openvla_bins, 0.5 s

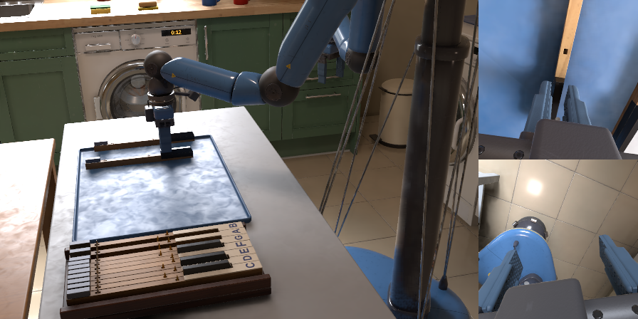R 333 -300 2051, 2 91 42, 71 -31 63, 94. L -199 -37 1534, 2 91 42, -22 -41 89, 19. Base. Camera 658, -2 -91 -42

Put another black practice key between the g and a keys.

128 128 128 128 128 128 255 129 134 130 128 128 128 51 128 128 128
